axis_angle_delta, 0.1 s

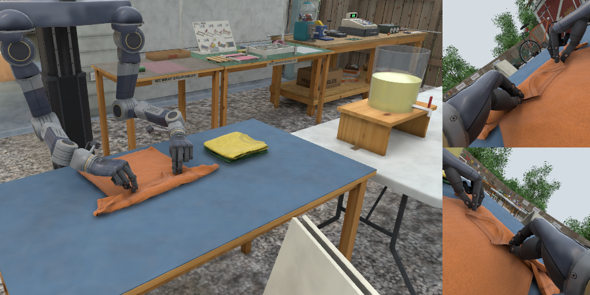R 532 -73 24, 46 36 -81, 71 41 58, 0, tips 15 37 126, 24 50 125, 7 51 126, -10 40 62, -21 40 56. L 527 106 23, 47 -34 -82, -73 37 -57, 0, tips 15 -42 125, 25 -48 125, 7 -50 127, -10 -40 63, -21 -40 57. Base. Camera 1480 -600 639, -66 63 -41, 68 73 3

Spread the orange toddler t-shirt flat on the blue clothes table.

right position: 0.0 0.0 0.0; thumb: 0.6 4.7 -2.8; index: -0.7 -2.2 -1.1; middle: -0.3 -2.2 -1.5; ring: 0.0 0.0 -0.3; little: 0.1 0.1 -0.2
left position: 0.0 0.0 0.0; gripper: 0.0; thumb: 0.6 -4.4 -2.6; index: -0.8 1.9 -0.9; middle: -0.4 2.3 -1.5; ring: 0.0 0.0 -0.2; little: 0.0 0.0 -0.2
base: 0.0 0.0 0.0
